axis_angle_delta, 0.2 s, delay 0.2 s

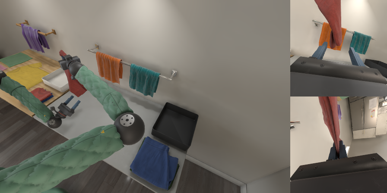R 793 102 524, 34 94 -8, -94 34 0, 7. L 719 40 226, 91 -13 40, -15 -99 0, 70. Base. Camera 288 -693 1011, 66 26 -70, 45 -89 9

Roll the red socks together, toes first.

right position: 0.0 0.0 0.0; gripper: 0.4
left position: 3.2 -0.3 1.9; rotation: 0.96 0.16 -0.24 0.1
base: 0.0 0.0 0.0
